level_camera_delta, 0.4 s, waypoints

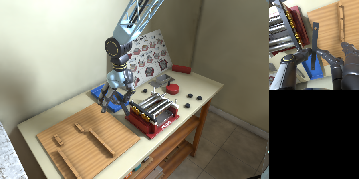R -79 548 668, -4 100 -1, -92 -4 -40, 10, tips 0 -18 175, 30 95 176, 0 15 177, -30 96 176. Base. Camera 697, -2 59 81, 100 3 0

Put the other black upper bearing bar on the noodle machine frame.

R550486520500573499490t500511496i500499501m500482492r500499501 B500500500
